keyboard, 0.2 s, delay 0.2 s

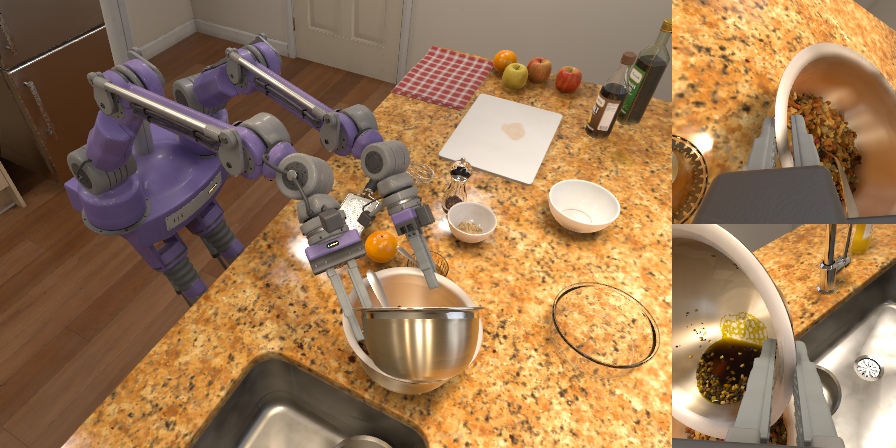R 39 622 410, 37 54 -75, -93 21 -30, 13. L 173 733 585, 36 61 -70, -37 -60 -71, 12. Camera 1755, 0 71 71, 100 1 0

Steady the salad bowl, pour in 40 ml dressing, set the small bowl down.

R> r2 w2 k3 x12 L> x11
